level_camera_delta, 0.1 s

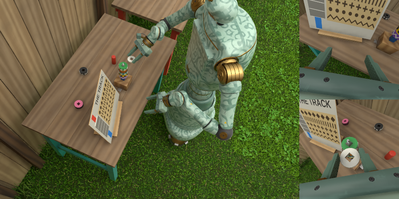R 0 1204 924, -66 64 -39, -50 0 86, 47. L 103 1288 656, -78 62 9, 12 1 99, 80. Base. Camera 2171, 8 88 47, 100 -9 0

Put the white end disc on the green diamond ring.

R473493486500500500486 L500500500 B500500500
